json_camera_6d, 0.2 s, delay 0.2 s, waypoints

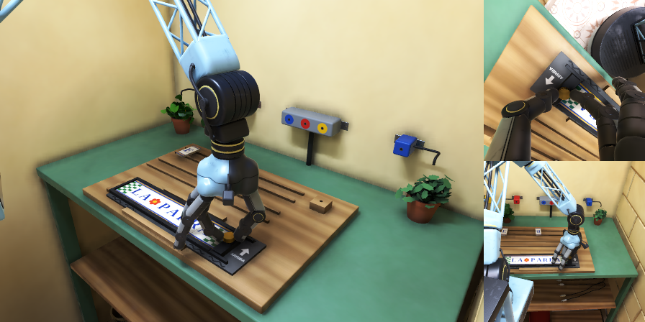R -26 142 714, -1 89 45, -100 -1 1, 19, tips 0 -22 175, 30 95 176, 0 20 178, -30 95 176. Camera 1330, 1 -89 -45
{"arm": {"position": [-0.026, 0.142, 0.714], "rotation": [-0.012, 0.446, -0.895, -1.000, -0.012, 0.007], "gripper": 0.019, "thumb": [0.000, -0.022, 0.175], "index": [0.030, 0.095, 0.176], "middle": [0.000, 0.020, 0.178], "ring": [-0.030, 0.095, 0.176]}}

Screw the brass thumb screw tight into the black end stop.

{"arm": {"position": [-0.026, 0.141, 0.713], "rotation": [-0.391, 0.410, -0.824, -0.920, -0.181, 0.347], "gripper": 0.004, "thumb": [0.000, -0.016, 0.173], "index": [0.030, 0.094, 0.176], "middle": [0.000, 0.010, 0.174], "ring": [-0.030, 0.095, 0.176]}}
